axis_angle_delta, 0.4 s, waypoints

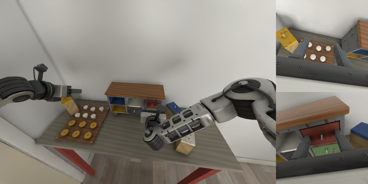R 498 -8 149, 98 4 -20, 4 -100 0, 63. L 449 404 240, 79 3 -62, 4 -100 0, 62. Base. Camera 125 14 531, 78 12 -62, 16 -99 0

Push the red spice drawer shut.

right position: -0.4 0.0 0.0; rotation: -0.13 -0.99 -0.08 0.1
left position: 0.0 0.0 0.0
base: 0.0 0.0 0.0
